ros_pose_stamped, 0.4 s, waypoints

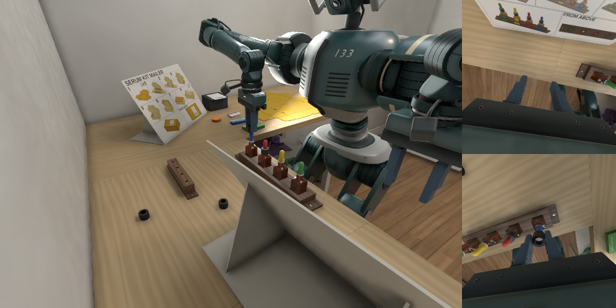R 295 -117 137, 1 0 -100, -11 -99 0, 25. L 292 362 193, 1 0 -100, 0 -100 0, 47. Base. Camera 708 501 454, -41 -77 -49, -87 49 -4
right_pose: {position: {x: 0.2953, y: -0.1174, z: 0.1372}, orientation: {x: -0.999, y: 0.053, z: -0.004, w: 0.002}}
right_gripper: {position: 0.0248}
left_pose: {position: {x: 0.2918, y: 0.3619, z: 0.1935}, orientation: {x: -1.000, y: -0.002, z: -0.004, w: 0.001}}
left_gripper: {position: 0.0474}
base: {forward: 0.0000, left: 0.0000, turn_left: 0.000}

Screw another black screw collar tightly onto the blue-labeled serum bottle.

right_pose: {position: {x: 0.2958, y: -0.1174, z: 0.1064}, orientation: {x: -0.997, y: -0.078, z: -0.003, w: 0.002}}
right_gripper: {position: 0.0146}
left_pose: {position: {x: 0.2919, y: 0.3618, z: 0.1935}, orientation: {x: -1.000, y: 0.001, z: -0.004, w: -0.001}}
base: {forward: -0.0007, left: -0.0001, turn_left: 0.000}
